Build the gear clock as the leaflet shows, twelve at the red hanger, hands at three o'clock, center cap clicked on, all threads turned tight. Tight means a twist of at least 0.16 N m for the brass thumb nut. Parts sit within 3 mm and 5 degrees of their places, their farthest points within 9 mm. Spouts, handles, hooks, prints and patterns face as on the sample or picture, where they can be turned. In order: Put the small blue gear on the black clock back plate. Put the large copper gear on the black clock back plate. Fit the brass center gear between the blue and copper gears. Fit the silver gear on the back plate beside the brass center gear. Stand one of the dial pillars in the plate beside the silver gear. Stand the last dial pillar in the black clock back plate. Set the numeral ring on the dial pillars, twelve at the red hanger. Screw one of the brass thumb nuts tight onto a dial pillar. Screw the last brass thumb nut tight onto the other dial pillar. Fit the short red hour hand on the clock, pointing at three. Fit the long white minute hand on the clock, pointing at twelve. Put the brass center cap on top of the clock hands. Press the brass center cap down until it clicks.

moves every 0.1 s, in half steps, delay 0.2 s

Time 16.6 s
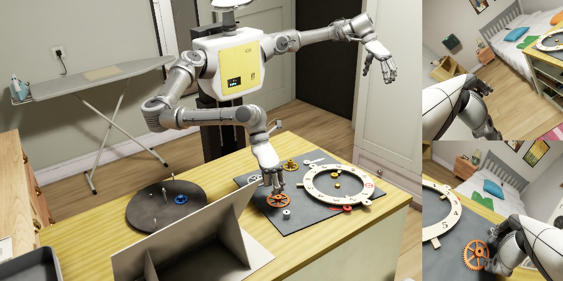C529 R532676481500600501526501404032t515526634i526575635m507575635r489543571e440623528 L656638609500600500450500587104t509510633i525388635m507387635r489387631e651612717

hold
hold
hold
hold
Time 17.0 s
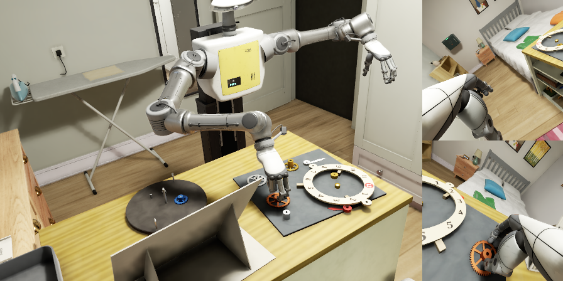C529 R533679481500600500527500404032t515526634i526575635m507575635r489543571e441625528 L656638609500600500450500587104t509510633i525388635m507387635r489387631e651612717

hold
hold
R496502500
hold
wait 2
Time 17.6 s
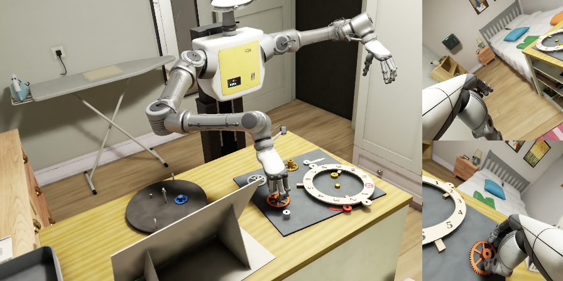C529 R533680481500600500527500404032t515526634i526575635m507575635r489543571e441625528 L656638609500600500450500587104t509510633i525388635m507387635r489387631e651612717

R498512504t500502500i500497500m500497500
R500522504t501504500i500495500m500496500
R501522503m500496500
R499514502t501504500i500495500m500496500
R497508501i500495500m500496500
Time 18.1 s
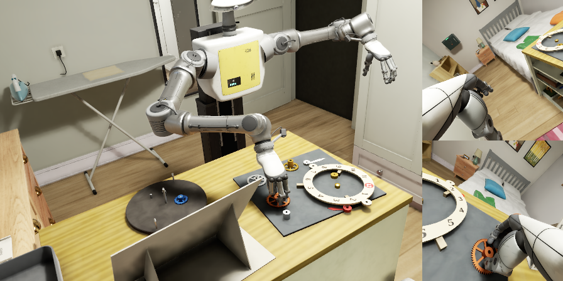C529 R533683481500600500526500404025t515529634i526571635m507572635r489543571e441627528 L656638609500600500450500587104t509510633i525388635m507387635r489387631e651612717

Rt500503500i500495500m500496500
Rt500503500i500495500m500496500
Rt501503500i500495500m500496500
Rt500499500i500499500m499500500
